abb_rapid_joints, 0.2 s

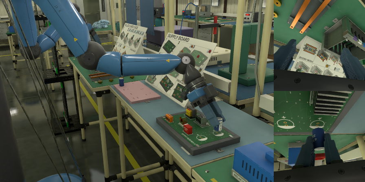R joints 25 21 68 -32 -64 56, 556 -559 67, 17 -62 -77, 96 28 0, 24. L joints 23 -7 135 0 -98 1, 430 364 214, 47 19 -86, -40 92 -1, 94. Torso joints 741. Camera -10 -1148 468, 40 85 -34, 90 -44 -4
T_ROB_R: MoveAbsJ [25.2,21.3,67.9,-32.5,-64.5,56.4], vmax, fine, tool0;
T_ROB_R: g_MoveTo 23.6;
T_ROB_L: MoveAbsJ [23.1,-6.8,134.8,0.3,-97.6,0.6], vmax, fine, tool0;
T_ROB_L: g_MoveTo 94.0;
Set_torso [740.6];

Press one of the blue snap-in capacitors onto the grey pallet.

T_ROB_R: MoveAbsJ [25.2,21.3,67.8,-32.4,-64.4,56.4], vmax, fine, tool0;
T_ROB_R: g_MoveTo 0.3;
